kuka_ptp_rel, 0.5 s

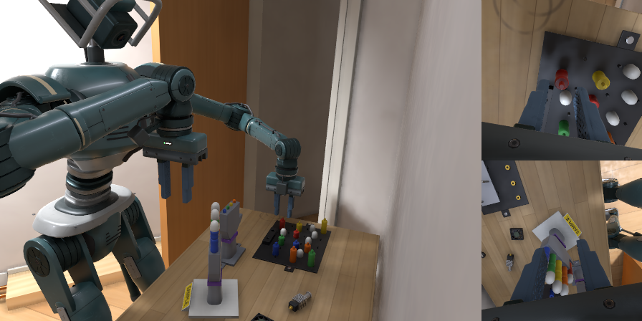R joints 94 50 -75 123 -78 103 -16, 360 -179 301, 0 0 -100, -100 -1 0, 35. L joints 54 56 -68 99 69 -85 -50, 447 298 65, -1 0 -100, 100 0 -1, 30. Torso joints 441. Base. Camera 721 -747 596, -36 88 -32, 92 38 3

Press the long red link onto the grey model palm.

R: PTP_REL {A1 -0.04, A2 0.11, A3 0.00, A4 0.04, A5 -0.02, A6 -0.02, A7 -0.07}
L: PTP_REL {A1 -1.06, A2 -0.60, A3 -0.45, A4 -1.16, A5 -0.93, A6 1.41, A7 -0.34}
